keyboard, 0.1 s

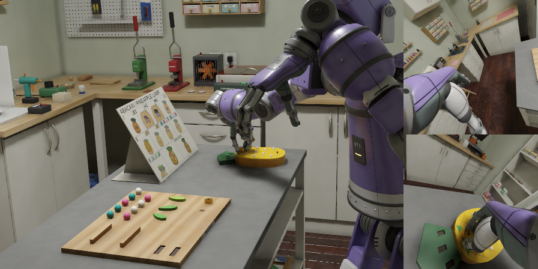R 126 655 2214, 0 100 0, 89 0 46, 17, tips 16 30 124, 24 63 126, 6 61 124, -10 43 56. L 117 288 1125, 0 100 0, 93 0 37, 96, tips 15 12 123, 21 -106 124, 4 -106 125, -13 -107 122. Base. Camera 1569, -1 26 97, 100 4 0

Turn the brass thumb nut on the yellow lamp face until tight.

R> x15 thumb -1 -2 1 index 0 2 1
